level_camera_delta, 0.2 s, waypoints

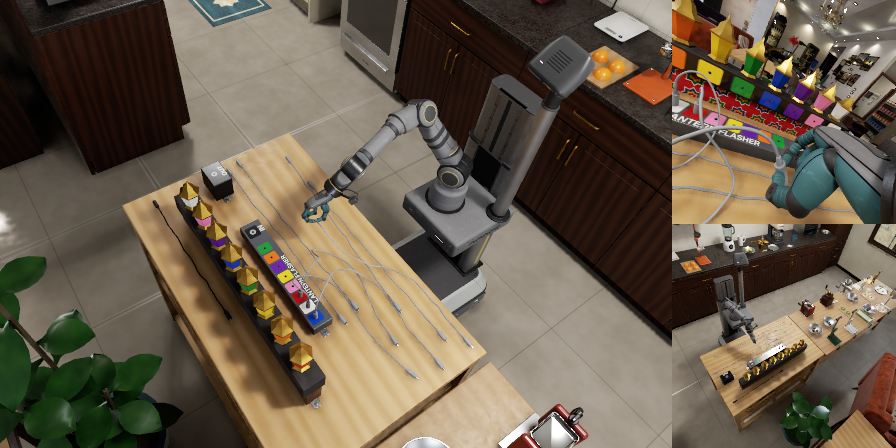R 3 1317 993, -6 96 -28, -98 -12 -18, 3, tips 15 28 90, 16 48 92, 5 38 53. Base. Camera 1444, 4 80 60, 100 -5 0

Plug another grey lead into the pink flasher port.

R489506452478508495497t501508496i501492495m500500501 B500500500
